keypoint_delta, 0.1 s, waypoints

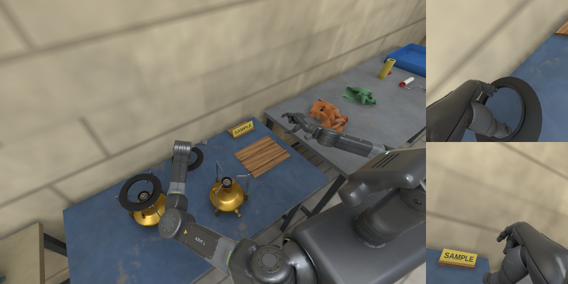R 340 727 773, -55 69 47, -15 -63 76, 46, tips 15 5 124, 15 88 126, 6 44 74, -10 41 66, -22 39 59. L -178 828 647, 4 100 0, 36 -1 -93, 77, tips 18 -12 128, 24 -105 125, 6 -103 126, -10 -40 66, -21 -39 60. Base. Camera 939, -4 74 67, 100 5 0

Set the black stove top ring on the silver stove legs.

R500500500500497503501504497t500500500i500501500m500500500r500500500l501500499 L540400458484499471537501521t504555477i506480489m492465486r500499499l500500500 B500500500
